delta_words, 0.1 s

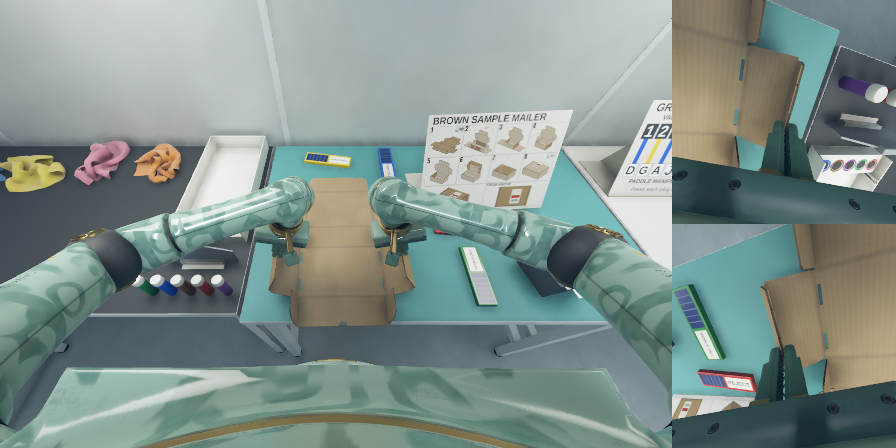R 164 550 305, 30 95 2, -95 30 -1, 4. L -145 551 301, -29 96 -1, -96 -29 -2, 3. Base. Head 0 55. Camera 667, 0 82 57, 100 0 0

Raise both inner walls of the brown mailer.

R left 5 near 1 tipleft 1 close 4 L right 6 ccw 1 tipright 1 close 3 B500500500 E500500
